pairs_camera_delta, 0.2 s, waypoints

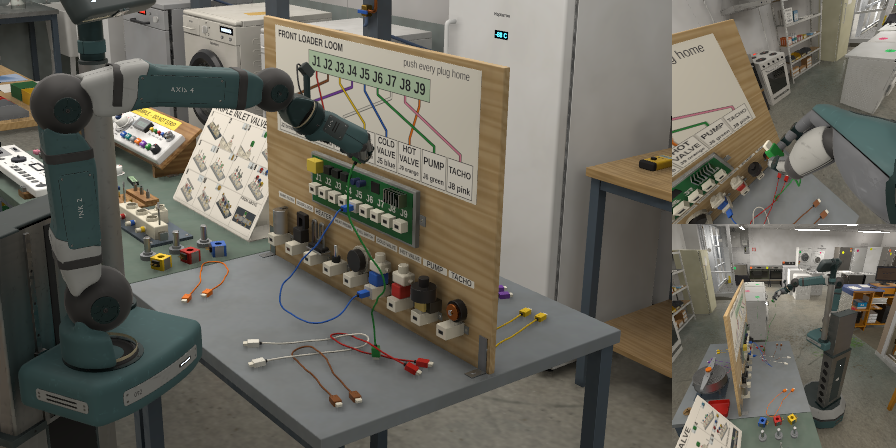R 40 -129 1912, 21 38 90, 88 33 -35, 5, tips 16 33 125, 17 60 126, 6 45 63. Base. Camera 995, -1 -94 -33

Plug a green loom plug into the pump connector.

position x=-36 y=+23 z=-31 rotation rx=-4.4 ry=-1.4 rz=+10.6 grip=-5 thumb thumb_x=+3 thumb_y=+19 thumb_z=-6 index index_x=+2 index_y=-19 index_z=-7 middle middle_x=+0 middle_y=+0 middle_z=+0 | base forward=+0 left=+0 turn_left=+0.0
